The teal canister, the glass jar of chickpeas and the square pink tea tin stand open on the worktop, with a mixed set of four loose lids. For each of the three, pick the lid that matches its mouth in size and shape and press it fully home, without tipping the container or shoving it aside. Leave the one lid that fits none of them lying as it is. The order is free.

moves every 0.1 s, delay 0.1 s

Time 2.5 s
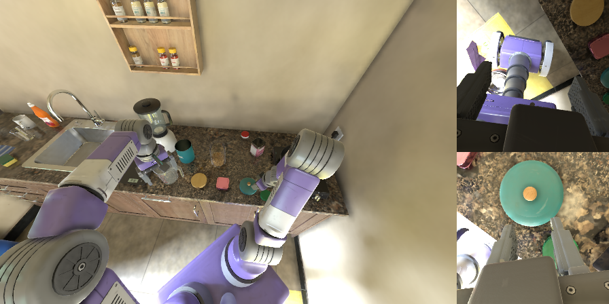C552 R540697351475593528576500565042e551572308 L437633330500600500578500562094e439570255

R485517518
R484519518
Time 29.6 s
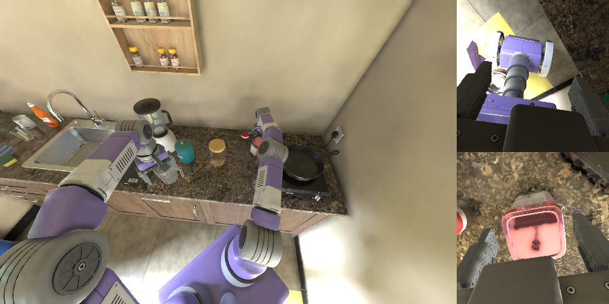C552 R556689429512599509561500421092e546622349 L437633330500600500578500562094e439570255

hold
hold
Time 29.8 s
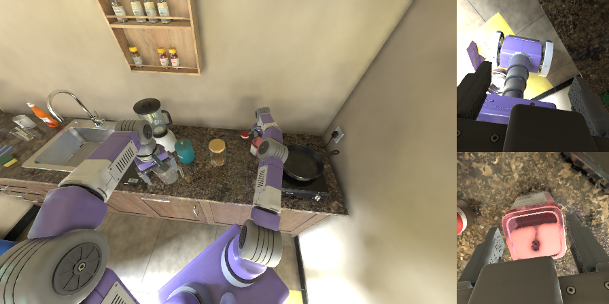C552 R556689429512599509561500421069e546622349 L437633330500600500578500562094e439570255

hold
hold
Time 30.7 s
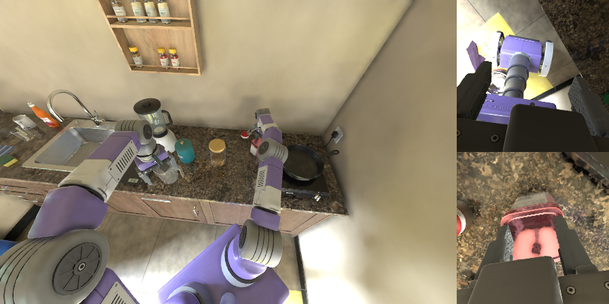C551 R556691430512599510561501421052e546623350 L437633330500600500578500562094e439570256

R501518501
R501521501
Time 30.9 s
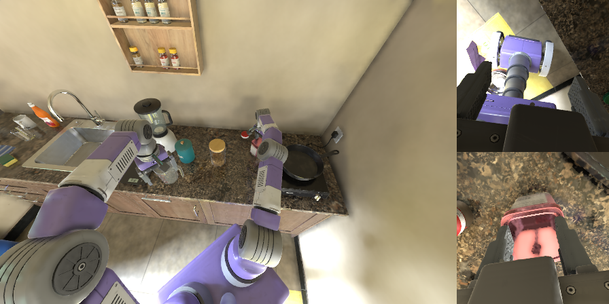C551 R556691430512599510561501421052e546624351 L437633330500600500578500562094e439570256

hold
hold
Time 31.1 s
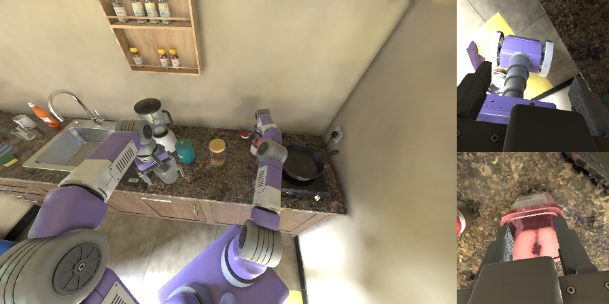C551 R556691430512599510561501421052e546624351 L438633330500600500578500562094e439570256

R501512501
R500503500
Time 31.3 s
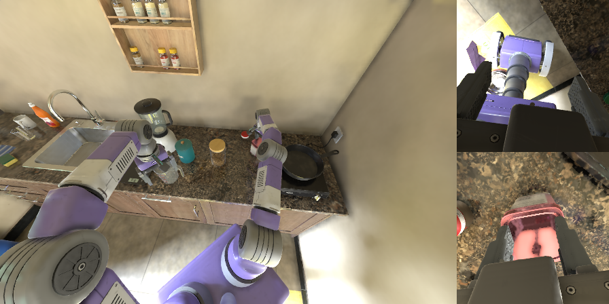C551 R556691430512599510561500421052e546624351 L437633330500600500578500562094e439570256

R500492500
R500480498501500499540
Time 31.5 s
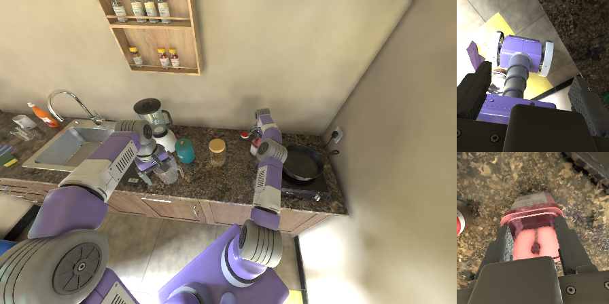C552 R556691429512599509561500421052e546623350 L437633330500600500578500562094e439570255

R499467492501500499540
R497462484500500500540e505460485
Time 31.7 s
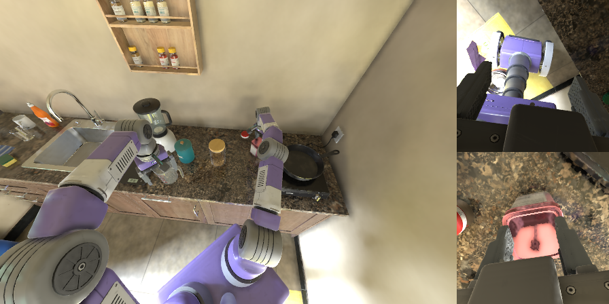C552 R556687429512599509561500421052e546620348 L437633329500600500578500562094e439570255

R496465476500500500540
R495470471500500500527
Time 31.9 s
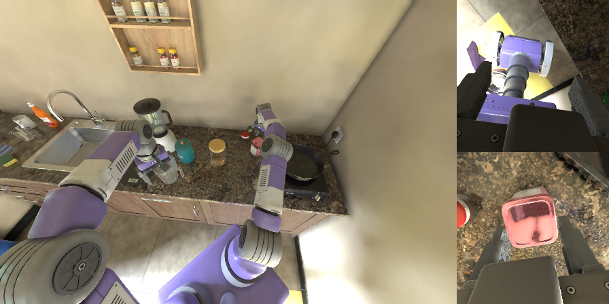C552 R555679426513599510561500421067e548612346 L437633330500600500578500562094e439570255

R495478473
R496484479
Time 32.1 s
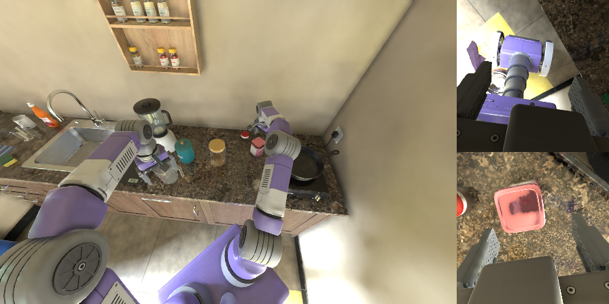C552 R554673420513599510561500421092e550602340 L437633330500600500578500562094e439570255

R498493489
R499498497
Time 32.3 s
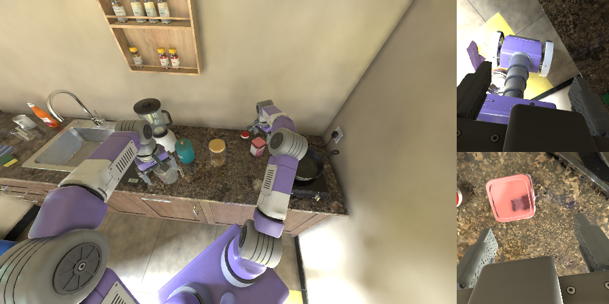C552 R553669415513599510561500421094e551596336 L437633330500600500578500562094e439570255

hold
hold
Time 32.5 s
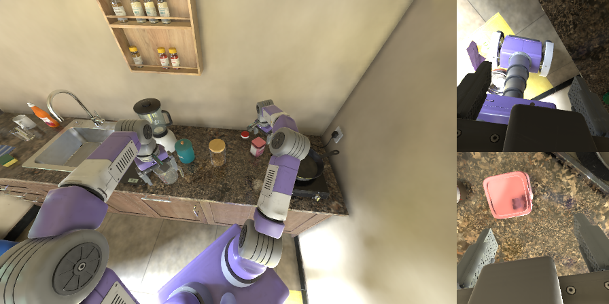C552 R553668414513599510561500421094e551595335 L437633330500600500578500562094e439570255

hold
hold
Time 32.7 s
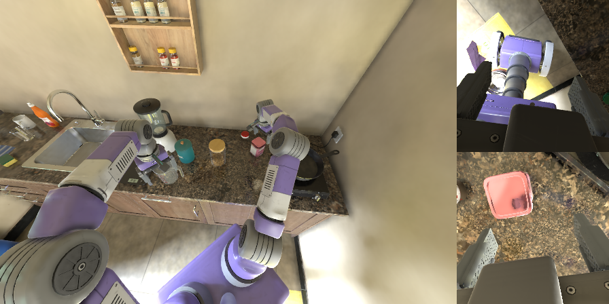C552 R553668414513599510561500421094e551595335 L437633330500600500578500562094e439570255

hold
hold
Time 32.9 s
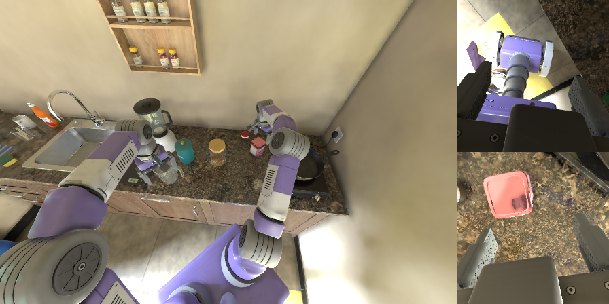C552 R553668414513599510561500421094e551595335 L437633330500600500578500562094e439570255

hold
hold
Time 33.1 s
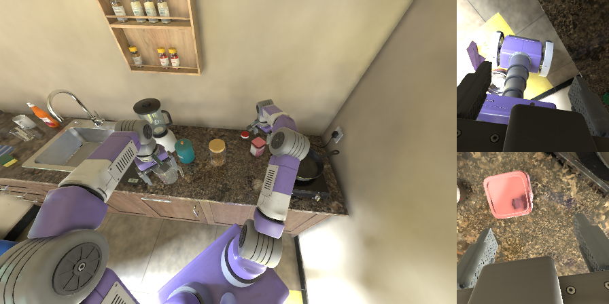C552 R553668414513599510561500421094e551595335 L437633330500600500578500562094e439570255

hold
hold
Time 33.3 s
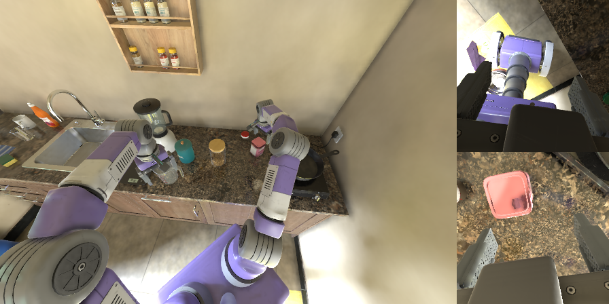C552 R553668414513599510561500421094e551595335 L437633330500600500578500562094e439570255

hold
hold
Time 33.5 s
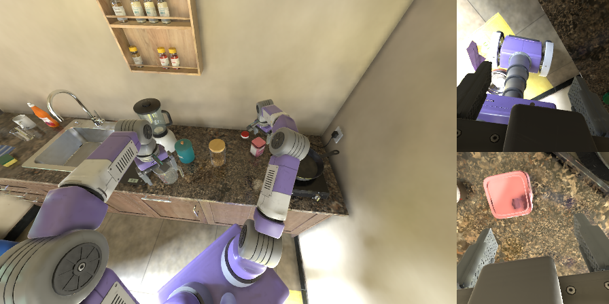C552 R553668414513599510561500421094e551595335 L437633330500600500578500562094e439570255

done
